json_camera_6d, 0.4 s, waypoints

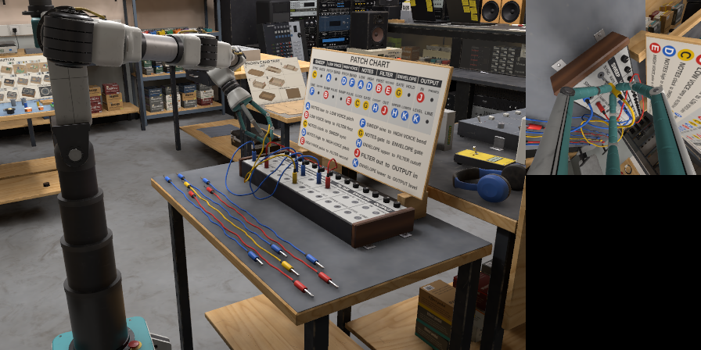R 14 -120 1776, 57 82 -5, 65 -49 -58, 10, tips 0 -10 198, 12 5 199, -11 5 199. Base. Camera 607, -2 -94 -34
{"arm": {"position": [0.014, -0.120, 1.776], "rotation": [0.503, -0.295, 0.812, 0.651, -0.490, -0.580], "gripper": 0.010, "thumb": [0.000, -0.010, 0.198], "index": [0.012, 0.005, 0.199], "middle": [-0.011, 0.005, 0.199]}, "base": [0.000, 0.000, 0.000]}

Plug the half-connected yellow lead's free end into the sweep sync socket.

{"arm": {"position": [0.018, -0.105, 1.781], "rotation": [0.503, -0.297, 0.812, 0.638, -0.507, -0.580], "gripper": 0.000, "thumb": [0.000, -0.009, 0.198], "index": [0.001, 0.003, 0.195], "middle": [0.000, 0.003, 0.195]}, "base": [0.000, 0.000, 0.000]}
